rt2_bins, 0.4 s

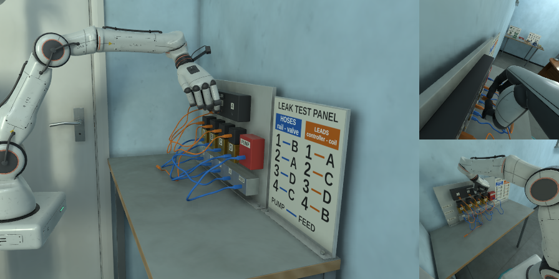R 713 107 260, 31 7 -95, 23 -97 1, 0, tips 25 54 155, 28 77 157, 9 64 88, -14 61 79, -32 60 71. Base. Camera 545 -1131 436, 12 97 -21, 99 -12 2

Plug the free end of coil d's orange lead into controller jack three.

0 134 130 128 128 128 128 255 128 128 128 128 127 127 128 128 129 128 128 128 128 128 128 128 128 128
